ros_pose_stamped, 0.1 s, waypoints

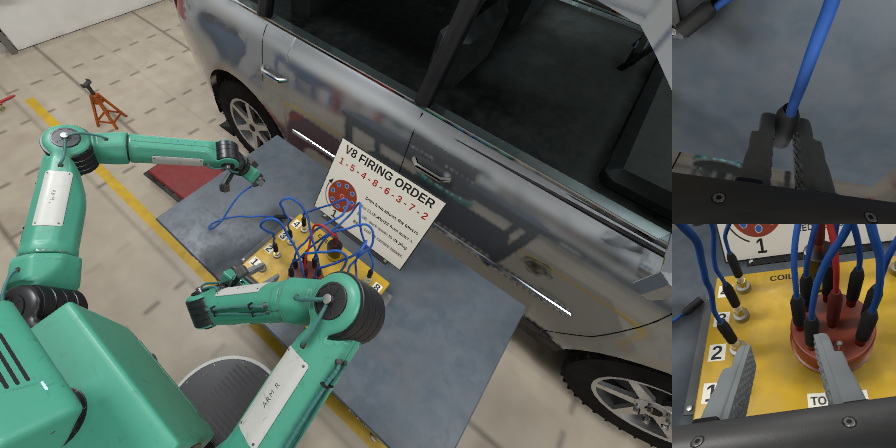R 465 51 210, 83 4 -56, 6 -100 2, 46. L 707 374 132, 39 -3 -92, 0 100 -4, 15. Base. Camera 305 -279 1023, 43 30 -85, 64 -76 6
right_pose: {position: {x: 0.4649, y: 0.0507, z: 0.2103}, orientation: {x: -0.883, y: -0.032, z: -0.469, w: 0.004}}
right_gripper: {position: 0.0464}
left_pose: {position: {x: 0.7071, y: 0.3742, z: 0.1315}, orientation: {x: -0.004, y: 0.980, z: -0.018, w: 0.197}}
left_gripper: {position: 0.0150}
base: {forward: 0.0000, left: 0.0000, turn_left: 0.000}

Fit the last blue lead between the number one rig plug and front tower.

right_pose: {position: {x: 0.4599, y: 0.0976, z: 0.2162}, orientation: {x: -0.873, y: -0.118, z: -0.471, w: 0.044}}
left_pose: {position: {x: 0.6754, y: 0.4036, z: 0.2112}, orientation: {x: -0.168, y: 0.981, z: -0.017, w: 0.097}}
left_gripper: {position: 0.0003}
base: {forward: 0.0000, left: 0.0001, turn_left: 0.000}
